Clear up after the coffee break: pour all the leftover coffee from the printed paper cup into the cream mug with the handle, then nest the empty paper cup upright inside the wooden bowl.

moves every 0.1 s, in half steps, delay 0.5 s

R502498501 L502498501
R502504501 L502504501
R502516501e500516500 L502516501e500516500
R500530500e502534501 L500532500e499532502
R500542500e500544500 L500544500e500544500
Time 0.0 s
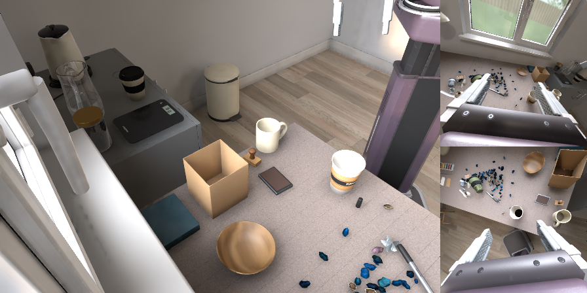C543 R577583436498590456412519544094e622478472 L666583382413529460456490589094e720502425

R502554501e490546498 L502552501e499552493
R502550501e494544499 L502548501e500548496
R502542501e500544500 L502542501e500544500
R502540501e502544501 L502542501e500542500
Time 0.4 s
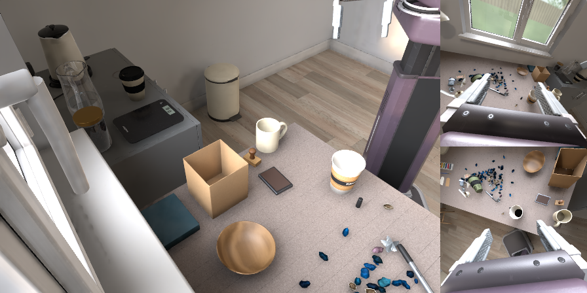C543 R577586436498590456412519544094e621479472 L666586382413529460456490589094e720503425

R502542501e500544500 L502542501e500544500
R500540500e502542501 L502542501e499542502
R500536500e506542502 L501538503e500540504
R502526501e512536503 L500526500e501530509
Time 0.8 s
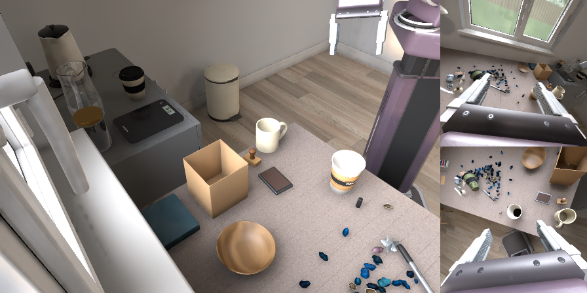C543 R577597436498590457412519544094e620489471 L666597381413529460456490589094e720513424

Re510520502 L500510500
R501500503
hold
hold
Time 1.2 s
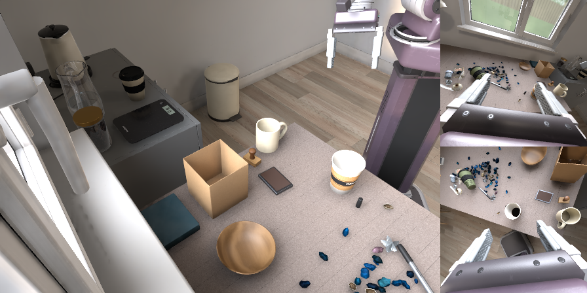C543 R577607436498590457412519544094e620501471 L666607382413529460456490589094e720525424

L502500501
R502500501
R504504502504498502500
R503508503508494501500
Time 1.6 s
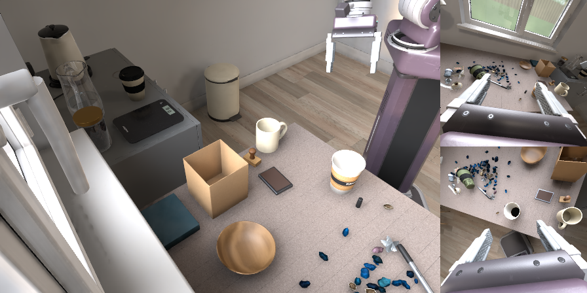C543 R577608436498590456412519544094e622503472 L666608382413529460456490589094e720527425

R504514506516488503500
R507520509524484504500
R508528512534478508500
R505532513538472514500
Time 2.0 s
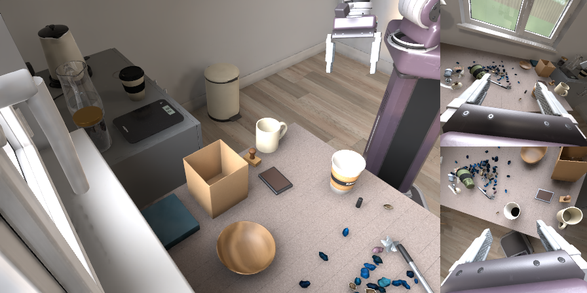C543 R577608436498590457412519544094e622503472 L666608382413529460456490589094e720527425

R505540513535468520500
R506544511532466522500e485512469
R508556508523464523500
R507564503512462523500
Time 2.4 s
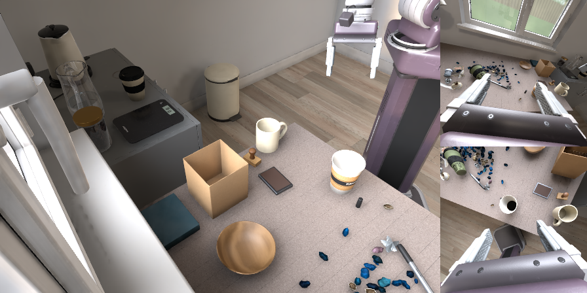C543 R578612437499595470408511537094e620503470 L666608382413529460456490589094e720527425

R514572497493470510500
R519578491476484494500e410542461
R517580490467496481500
R517574486459506474500e368570493
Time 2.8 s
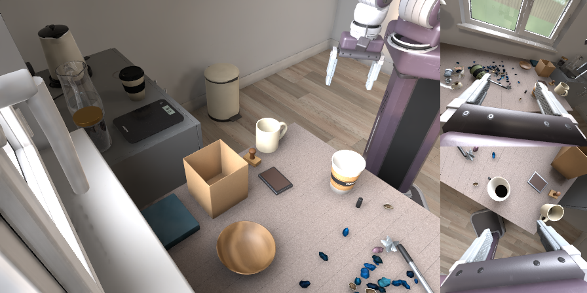C543 R579622439489599493402490514094e616504464 L666609382413529460456490589094e720527426

R516564483455512472500e383584524
R514554482454514476500e391594540
R510548482451516483500
R502544481454518495500
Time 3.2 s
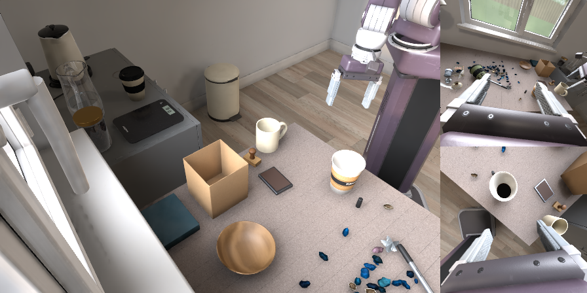C543 R582638438488598483401487497094e605512456 L666608382413529460456490589094e720527425

R497538481461518505500
R496532485470514513500
R494524489481510518500
R493516495491506516500
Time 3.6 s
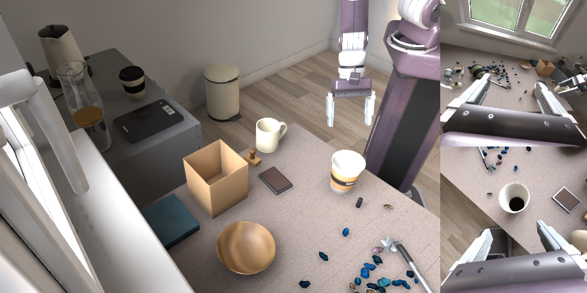C543 R585652433504588453400507506094e578529458 L666608382413529460456490589094e720527426

R496508500495502511500
R499504502
hold
hold
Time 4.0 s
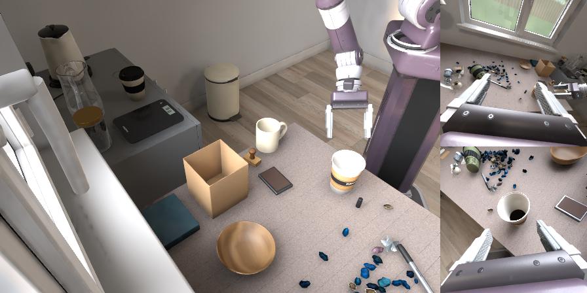C543 R585659429495573432401506514094e565550467 L666608382413529460456490589094e720527426

hold
hold
R502498501
R504496502
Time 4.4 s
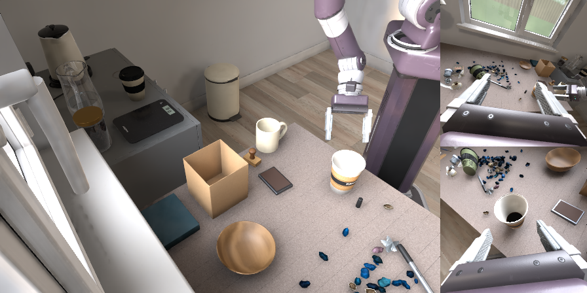C543 R584661429489571430401500515094e564557468 L666608382413529460456490589094e720527426

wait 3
R501506492
R501514483
R499524471
R497536462
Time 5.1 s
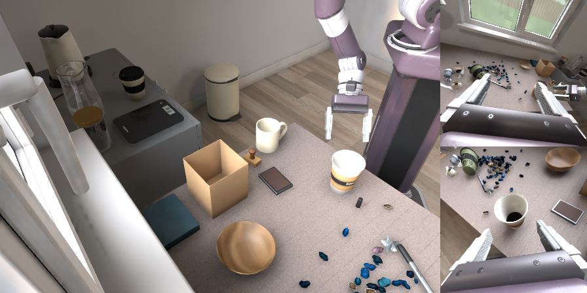C543 R584661429489571430401500515094e564557468 L666608382413529460456490589094e720527426

R496542455
R496544455502502501500
R496540459
R497534466
R496526474
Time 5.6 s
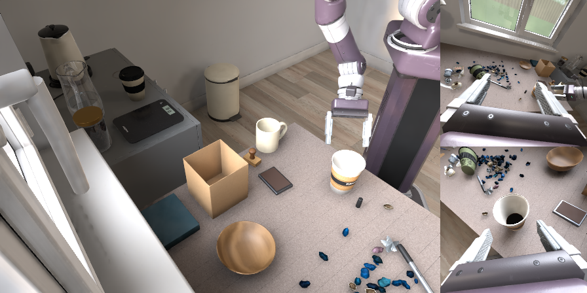C543 R584664425489571430401500515094e563560462 L666608382413529460456490589094e720527426

R497518481
R498512488
R501506494500500500480
hold
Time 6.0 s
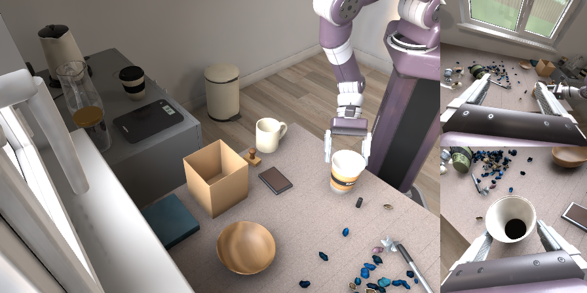C543 R583674416489571431401500516094e566569447 L666608381413529460456490589094e720527426

R502496501
R502496501
hold
hold
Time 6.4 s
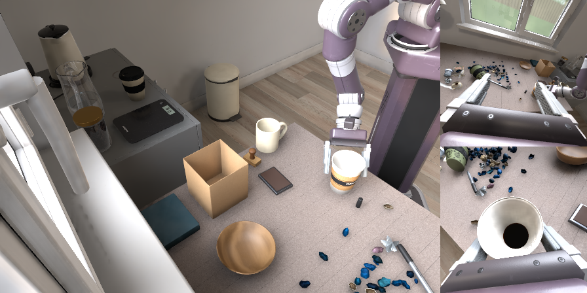C543 R582679411489571430401500516094e567573441 L666608381413529460456490589094e720527426

hold
hold
hold
hold
